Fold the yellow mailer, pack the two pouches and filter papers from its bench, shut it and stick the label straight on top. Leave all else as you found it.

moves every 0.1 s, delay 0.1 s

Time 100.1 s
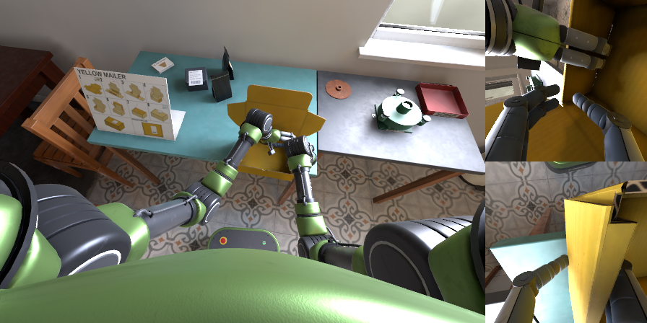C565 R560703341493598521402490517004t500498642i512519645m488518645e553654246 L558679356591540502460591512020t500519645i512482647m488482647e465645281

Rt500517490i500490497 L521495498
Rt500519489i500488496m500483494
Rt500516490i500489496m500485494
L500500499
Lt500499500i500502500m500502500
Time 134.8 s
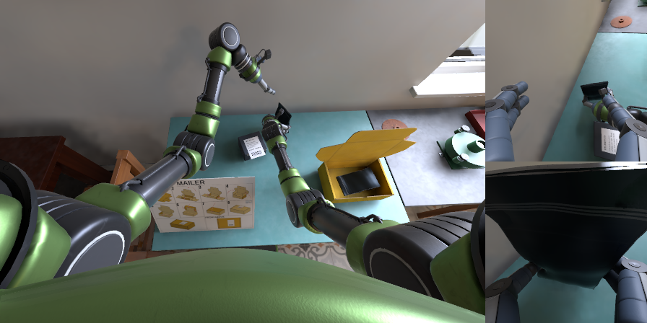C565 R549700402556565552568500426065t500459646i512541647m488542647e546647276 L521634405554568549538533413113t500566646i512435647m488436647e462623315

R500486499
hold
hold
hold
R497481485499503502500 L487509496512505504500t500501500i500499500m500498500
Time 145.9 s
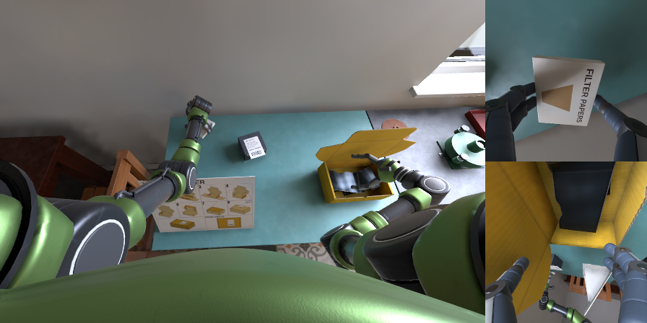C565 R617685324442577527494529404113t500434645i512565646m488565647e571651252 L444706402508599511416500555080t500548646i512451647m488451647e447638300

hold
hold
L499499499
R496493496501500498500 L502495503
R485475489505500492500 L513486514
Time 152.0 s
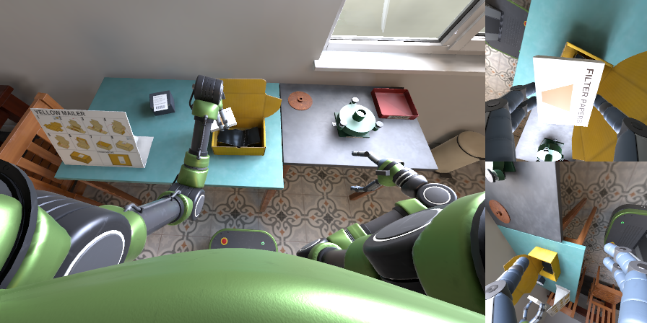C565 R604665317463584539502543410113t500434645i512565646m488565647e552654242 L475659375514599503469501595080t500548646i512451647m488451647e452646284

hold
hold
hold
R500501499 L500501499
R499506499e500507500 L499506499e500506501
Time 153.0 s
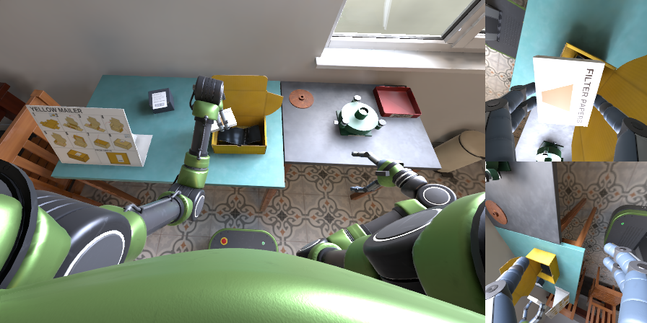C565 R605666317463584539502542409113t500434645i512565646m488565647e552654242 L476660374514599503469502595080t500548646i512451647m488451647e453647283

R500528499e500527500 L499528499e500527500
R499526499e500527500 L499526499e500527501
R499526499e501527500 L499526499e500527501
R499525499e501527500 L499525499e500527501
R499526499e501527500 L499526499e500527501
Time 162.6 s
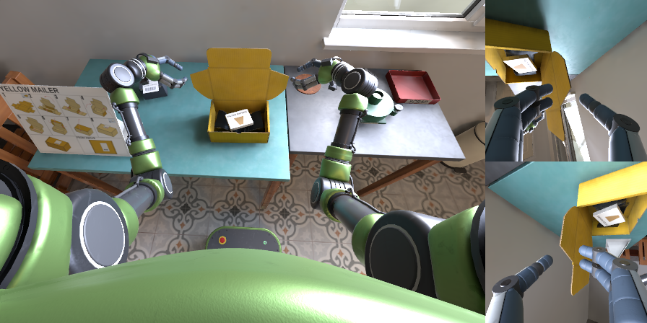C565 R551630402431557544463525410039t500471645i512528647m488528647e565642287 L438631405571558540471473592039t500529645i512472647m488473647e428641293

hold
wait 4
L501498499
hold
hold
hold
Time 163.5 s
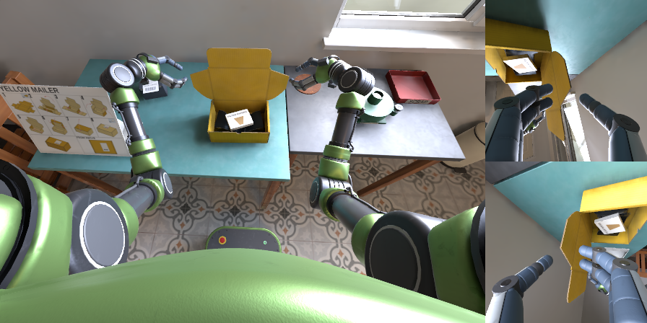C565 R551630402432559544464527410039t500471645i512528647m488528647e564642287 L438631405571558540471473592039t500529645i512472647m488473647e428641293

R492507503t500504500i500496500m500495500 L510506504t500496500i500505500m500504500
R484515508t500505500i500495500 L519513508501500499500t500495500m500505500
R479519511501499501500i500495500m500495500 L525518511i500505500
R479519512t500505500i500495500m500495500 L524518511t500495500i500505500m500505500
R481516511t500503499i500497499m500497499 L522516510t500496499i500504499m500503499
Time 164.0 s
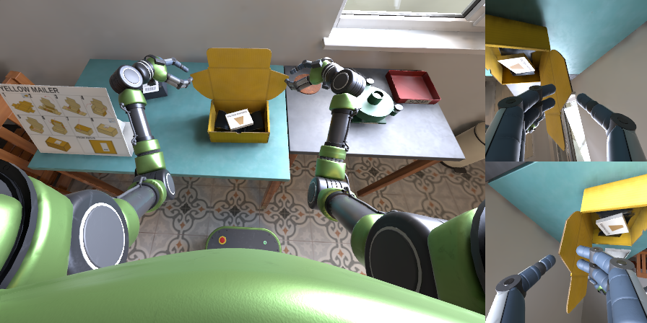C565 R545635406432558544465527410029t500476645i512523647m488522647e562642287 L445635409571558540471472592029t500524645i512477647m488477647e431642293

R484514509t500513496i500490497m500489497 L518513509t500486495i500511497m500510497
R489508506t500503499i500497499m500497499 L512509505t500495499i500504499m500503499
Rt500510497i500492498m500492498 L506504502t500489497i500509498m500509498
Rt500495503i500503502m500504502 L503501500t500506503i500496502m500497502
R499500499
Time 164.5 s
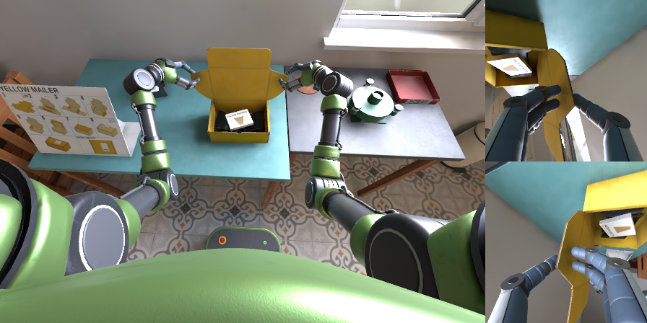C565 R541639408431558544465527410015t500484644i512516645m488516646e561642288 L449639411571558540471472591014t500515644i512484646m488484645e433642293

hold
Rt500497501
Rt500499500m500501500 Li500499500
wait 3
Rt500506500i500495500m500495500 Lt500495500i500505500m500505500
hold
Ri500495500m500495500 Lt500495500i500505500m500505500
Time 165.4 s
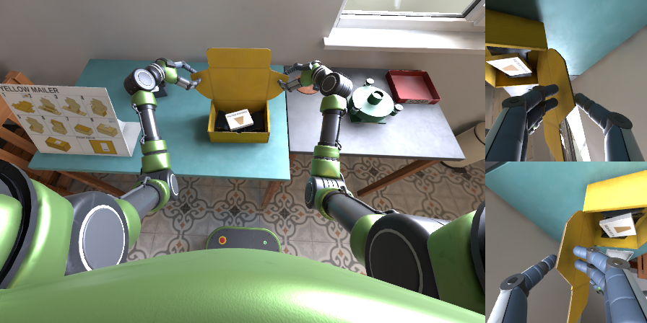C565 R541639408431558544465527410017t500483646i512517647m488517647e561642287 L449639411571558540471472591017t500517646i512483647m488483647e433642293

Rt500506500i500495500m500494500 Lt500495500i500505500m500505500
Rt500506500i500495500m500494500 Lt500495500i500505500m500505500
Rt500506500i500495500m500494500 Lt500495500i500505500m500505500
Rt500506500i500494500m500494500 Lt500495500i500506500m500505500
Rt500504500i500495500m500494500 Lt500495500i500506500m500506500
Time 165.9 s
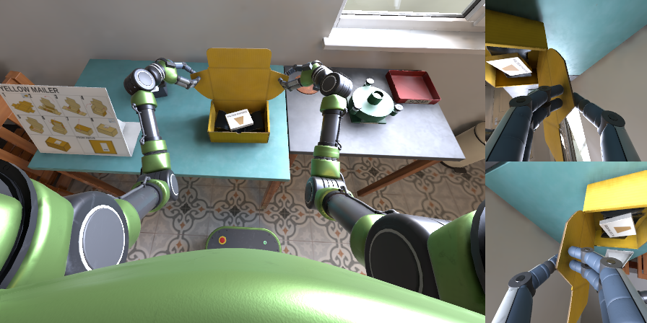C565 R541639408431558544465527410004t500490646i512511647m488510647e561642287 L449639411571558540471472591005t500511646i512489647m488489647e433642293

Rt500502499i500499499m500498499 Lt500499500i500501500m500501500
Rt500513493i500491495m500491495 Lt500489494i500509496m500509496
Rt500524486i500483491m500482491 Lt500478487i500517491m500517491
R500499500t500530480i500476487m500476487 L500499499t500471480i500524486m500524486
Ri500477488 Lt500472482i500523487m500523487
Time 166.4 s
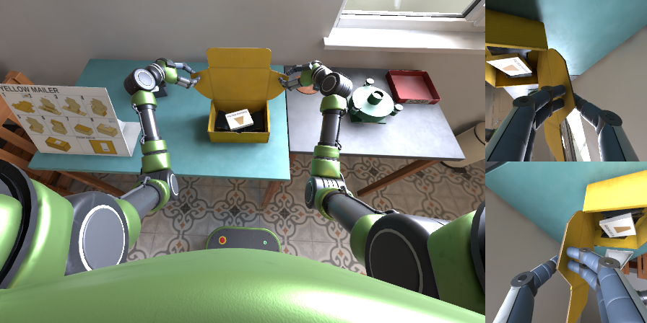C565 R541639408431558544465527410000t500492645i512509646m488508646e561642288 L450639411571558540471473592000t500508645i512491647m488492646e433642293

Rt500528482 Li500523487
Lm500522488
Rt500527483m500477487
hold
hold
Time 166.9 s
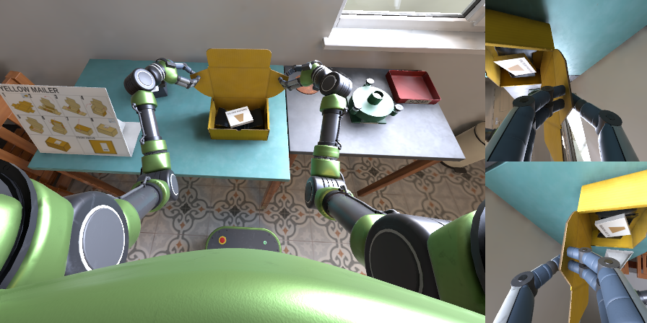C565 R541639409431558544465527410000t500493644i512508646m488508646e561642288 L450639411571558540471473592000t500507644i512492646m488492646e433642293

hold
hold
R499499491497510500500 L501499491497491500500
R497499483493519501500 L503499483493482499500
R494499477490526503500 L505498476491474498500
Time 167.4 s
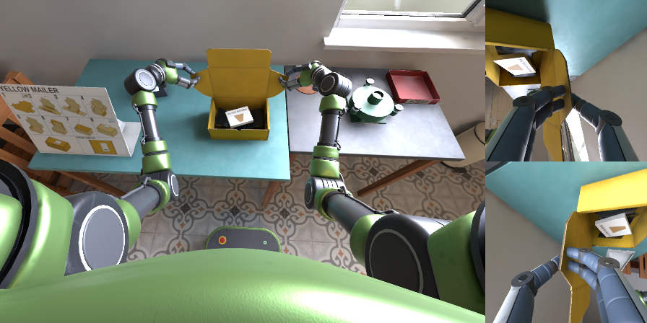C565 R540640406436560549455523414000t500493644i512508646m488508646e559643285 L450640408567559545461477589000t500507644i512492646m488492646e434643290

R492498475490528505500 L507497475490471496500
R490498477490529506500 L510498476490470494500
R487499479491529507500 L513499478490471493500t500475484m500523488
R484500481492529509500 L516500480491471491500
R482500482493529511500 L518500481493471490500
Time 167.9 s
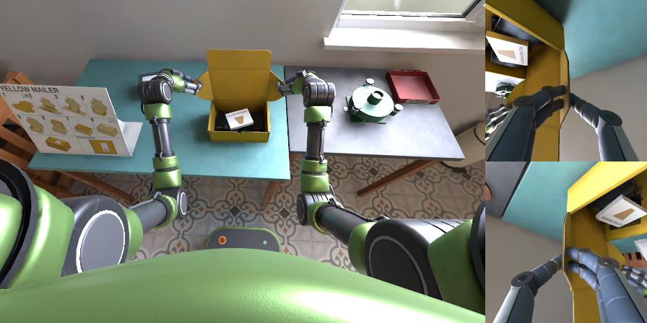C565 R537640399451562562426508433000t500494644i512507646m488508646e553647276 L453640401552562559430492571000t500506643i512492646m488492646e441648280

R480501482495528512500 L520500481495471488500
R478501482497528514500 L522501481496471487500
R477502484500527515500t500525485m500476487 L523502483499472485500t500476486i500523487
R476503487501527516500 L524503486501473484500
R475504490503527517500 L525503489503474483500
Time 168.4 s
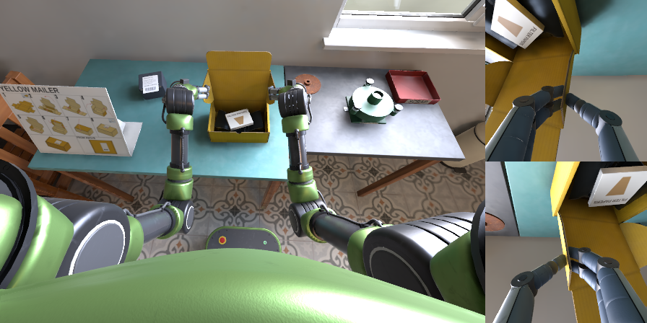C565 R529640393467556576406490467000t500495643i512508646m488508646e547649271 L461640395537556574408510538000t500505642i512492646m488492646e446651272

R475505491505525516500 L524505490505475483500
R480510487512518513500t500524486i500477487m500475486 L519509486511482486500t500478487m500524486
R487515481518510509500 L512515480517489490500
R493522475525503504500 L506521475524497495500
R498527472528497501500 L501526472528503498500t500479488i500525486
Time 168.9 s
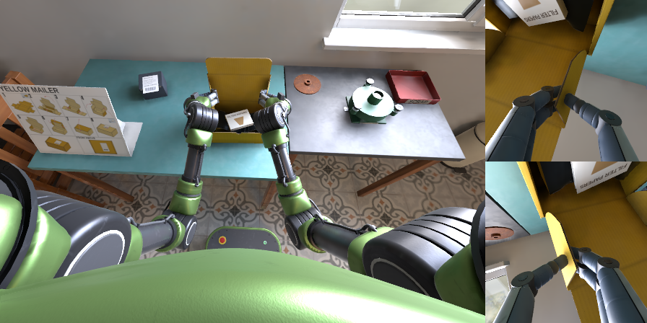C565 R523645387479533592404478486000t500495643i512508646m488508647e547652260 L466645388526533591404522519000t500504642i512492646m488492647e446653259

R501530473529492497500t500522487i500476486m500474485 L498530473529508501500
R503532475528489495500 L496532475529511504500
R504532479526489494500 L495531480526511505500
R503530483523489494500 L496529483523511506500t500480489m500526485
R502527486519490494500 L498527487519510505500
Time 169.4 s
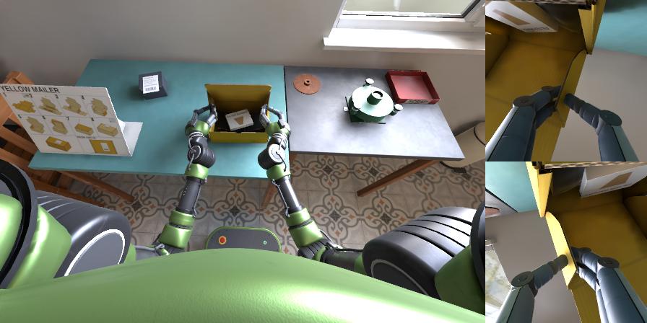C565 R525654380470502595405492470000t500495643i512508646m488508647e555654240 L464654381535501594407508535000t500504642i512492646m488492647e441653239

R500520490512493496500 L500520491
R499512494 L501512495506504502500
R499505497502498499500t500521488m500474484
hold
hold
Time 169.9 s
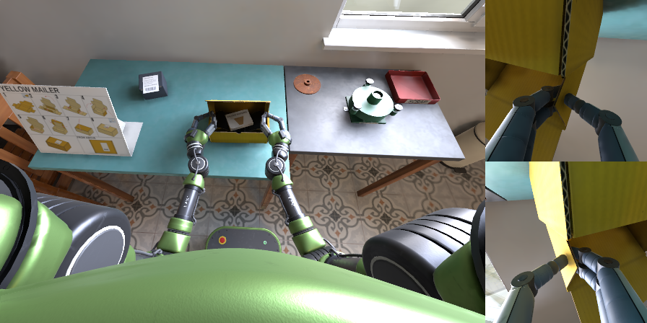C565 R525659377464493593407499464000t500495643i512508646m488508647e555654237 L464659378541493591409500541000t500504642i512491647m488492646e441653236

Lt500481490i500526484
hold
Rt500521489i500475485
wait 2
Rt500517492i500479489m500478488
Rt500507497i500492496m500491496
Rt500499500i500501500m500501500 Lt500482491m500526484
Rt500498500i500502500m500502500
Rt500497500i500503500m500503500
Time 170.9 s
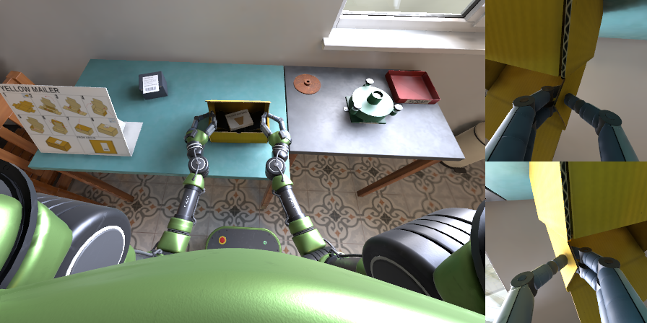C565 R525659377464493593407499464000t500493643i512511647m488510647e555654237 L464659379541492591409500541000t500505642i512492647m488492646e441653236

Rt500496500i500503499m500503499
Rt500486501i500511499m500511499
Rt500483502i500509500
Rt500483502m500508500
Rt500490501
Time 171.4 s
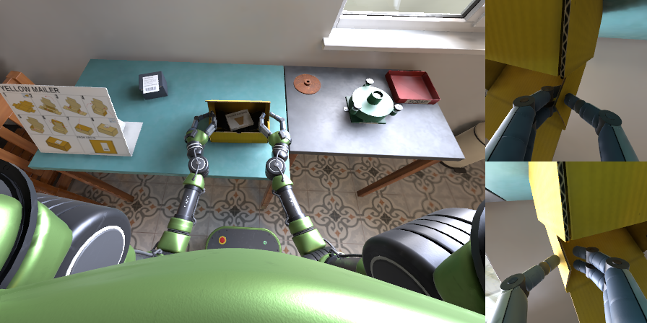C565 R525659377464493593407499464028t500475645i512520647m488521646e555654237 L464659379541492591409500541000t500505642i512492646m488492646e441653236

Rt500499501 Lt500482492i500527483m500527483
Rt500503500
Rt500504500
Rt500503500
hold
hold
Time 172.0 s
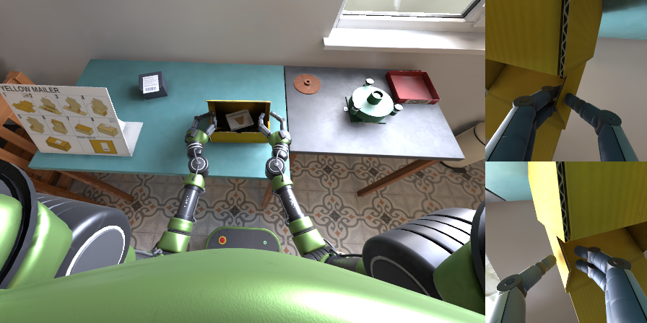C565 R525659377464493593407499464026t500478645i512521647m488521646e555654237 L464659379541492591409500541000t500505643i512492646m488492646e441653236

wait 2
R509501478
R516503460
R516503460
R510500474 Lt500483492
hold
